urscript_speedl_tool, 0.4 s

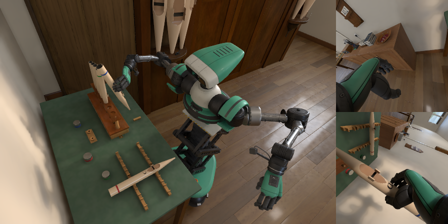R -268 718 908, -78 35 -51, 56 3 -83, 32, tips 16 24 124, 21 71 125, 4 71 125, -12 70 121, -27 68 110. L 431 811 338, -1 100 1, 33 0 94, 62, tips 15 -9 125, 21 -85 126, 4 -86 125, -12 -86 122, -26 -84 111. Base. Camera 1093, 4 70 71, 100 -6 0

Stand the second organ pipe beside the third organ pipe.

speedl(in_tool([-0.109, -0.159, 0.021, 0.01, -0.70, 0.00]), a=5) # right
rq_move(209) # right
set_thumb([0.000, 0.000, 0.000]) # right
set_index([0.000, 0.000, 0.000]) # right
set_middle([0.000, 0.000, 0.000]) # right
set_ring([0.000, 0.000, 0.000]) # right
set_little([0.000, 0.000, 0.000]) # right
speedl(in_tool([0.000, 0.000, 0.000, 0.00, 0.00, 0.00]), a=5) # left
rq_move(91) # left
set_thumb([0.000, 0.000, 0.000]) # left
set_index([0.000, 0.000, 0.000]) # left
set_middle([0.000, 0.000, 0.000]) # left
set_ring([0.000, 0.000, 0.000]) # left
set_little([0.000, 0.000, 0.000]) # left
set_base([0.000, 0.000, 0.000])
